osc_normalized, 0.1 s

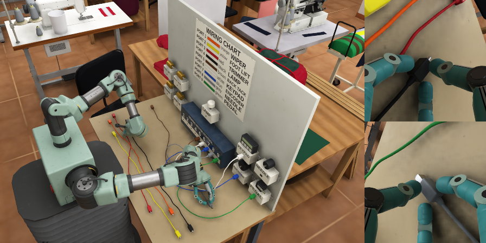R 543 -322 23, -3 -78 -63, 2 63 -78, 24, tips 0 -14 146, 20 11 146, -20 11 146. L 405 326 22, 0 78 -63, 0 63 78, 24, tips 0 14 146, 20 -11 146, -20 -11 146. Base. Camera -12 -955 1287, 39 63 -68, 86 -51 2

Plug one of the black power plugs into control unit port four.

[0.000, 0.000, 0.000, 0.000, 0.000, 0.000, 0.67, 0.000, 0.000, 0.000, 0.000, 0.000, 0.000, 0.000, 0.000, 0.000, 0.000, 0.000, 0.000, 0.000, 0.000, 0.000, 0.96, 0.000, 0.000, 0.000, -0.066, 0.038, -0.038, 0.066, 0.034, -0.038, 0.000, 0.000, 0.000]
